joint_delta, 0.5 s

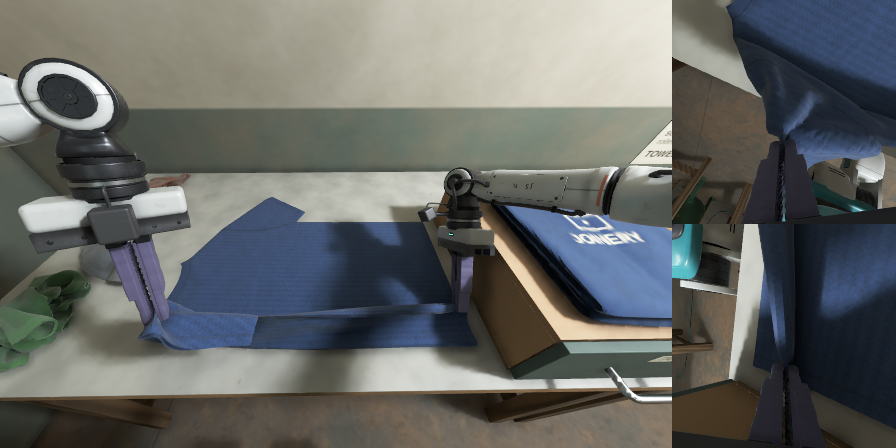R joints 95 35 -121 73 -55 99 -59, 386 -268 835, -64 0 -76, 76 1 -64, 4. L joints 120 57 -110 116 126 -101 91, 297 251 989, -39 0 -92, 51 -83 -22, 4. Torso joints 316. Base. Head 0 43. Camera 153 0 1290, 73 0 -68, 0 -100 0

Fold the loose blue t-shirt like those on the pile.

R500499500499500501500496 L427440480398487505444497 E499500
